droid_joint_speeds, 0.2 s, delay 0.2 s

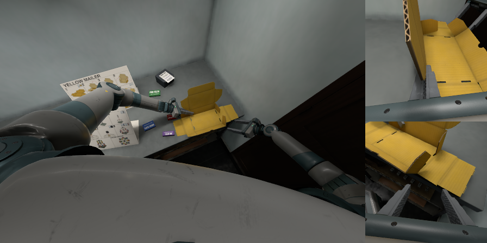R joints 18 47 -50 81 91 -31 -60, 560 -276 40, 39 58 -72, 83 -55 0, 78. L joints 54 23 -119 58 29 27 49, 613 33 35, 25 -82 -51, -87 -42 24, 2. Torso joints 931. Base. Camera 115 9 875, 44 8 -89, 18 -98 0

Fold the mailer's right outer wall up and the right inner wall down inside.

[0.00, -0.01, 0.00, -0.01, 0.01, 0.00, -0.02, 0.39, 0.00, 0.00, 0.00, 0.00, 0.00, 0.00, 0.00, 1.00, -0.001, 0.000, 0.000, 0.00]
